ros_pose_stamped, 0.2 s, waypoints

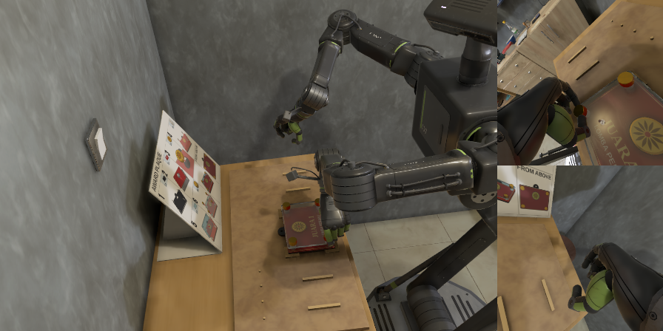R 442 -303 130, 1 0 -100, 64 -77 1, 21, tips 17 22 106, 17 72 108, 7 43 74, -10 41 65, -21 39 60. L 384 73 42, 0 0 -100, -5 -100 0, 8, tips 18 -30 106, 18 -63 108, 6 -44 65, -9 -40 58, -21 -40 52. Base. Camera 550 970 992, 2 -80 -59, -99 6 -11
right_pose: {position: {x: 0.4419, y: -0.3032, z: 0.1304}, orientation: {x: 0.941, y: 0.339, z: 0.002, w: 0.002}}
right_gripper: {position: 0.0207}
right_thumb: {thumb_x: 0.0170, thumb_y: 0.0222, thumb_z: 0.1063}
right_index: {index_x: 0.0165, index_y: 0.0724, index_z: 0.1079}
right_middle: {middle_x: 0.0067, middle_y: 0.0434, middle_z: 0.0736}
right_ring: {ring_x: -0.0101, ring_y: 0.0407, ring_z: 0.0654}
right_little: {little_x: -0.0215, little_y: 0.0390, little_z: 0.0595}
left_pose: {position: {x: 0.3840, y: 0.0734, z: 0.0415}, orientation: {x: 1.000, y: -0.027, z: 0.000, w: 0.000}}
left_gripper: {position: 0.0085}
left_thumb: {thumb_x: 0.0177, thumb_y: -0.0299, thumb_z: 0.1063}
left_index: {index_x: 0.0177, index_y: -0.0631, index_z: 0.1075}
left_middle: {middle_x: 0.0064, middle_y: -0.0436, middle_z: 0.0647}
left_ring: {ring_x: -0.0094, ring_y: -0.0399, ring_z: 0.0578}
left_little: {little_x: -0.0210, little_y: -0.0396, little_z: 0.0525}
base: {forward: 0.0000, left: 0.0000, turn_left: 0.000}

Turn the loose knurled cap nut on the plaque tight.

right_pose: {position: {x: 0.4425, y: -0.3032, z: 0.1300}, orientation: {x: 0.941, y: 0.339, z: 0.002, w: 0.003}}
right_index: {index_x: 0.0164, index_y: 0.0724, index_z: 0.1079}
right_middle: {middle_x: 0.0067, middle_y: 0.0439, middle_z: 0.0731}
right_ring: {ring_x: -0.0101, ring_y: 0.0407, ring_z: 0.0655}
right_little: {little_x: -0.0212, little_y: 0.0391, little_z: 0.0595}
left_pose: {position: {x: 0.3848, y: 0.0738, z: 0.0407}, orientation: {x: 0.971, y: -0.239, z: -0.001, w: 0.000}}
left_gripper: {position: 0.0000}
left_thumb: {thumb_x: 0.0175, thumb_y: -0.0332, thumb_z: 0.1042}
left_index: {index_x: 0.0188, index_y: -0.0565, index_z: 0.1048}
left_middle: {middle_x: 0.0063, middle_y: -0.0435, middle_z: 0.0636}
left_ring: {ring_x: -0.0095, ring_y: -0.0400, ring_z: 0.0575}
left_little: {little_x: -0.0208, little_y: -0.0401, little_z: 0.0522}
base: {forward: 0.0000, left: 0.0002, turn_left: 0.000}
